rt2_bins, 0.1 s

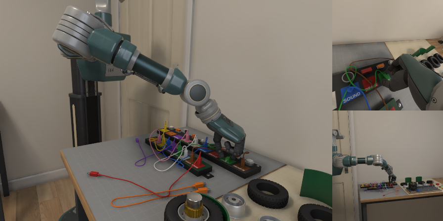R 676 -117 36, -6 19 -98, 95 31 0, 7, tips 15 31 125, 15 62 126, 7 43 74, -10 41 66, -21 39 60. Base. Camera 810 -708 293, -50 84 -21, 86 52 3

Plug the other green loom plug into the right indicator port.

0 128 129 131 119 124 128 237 128 128 128 128 128 128 128 128 128 128 128 128 128 128 128 128 128 128
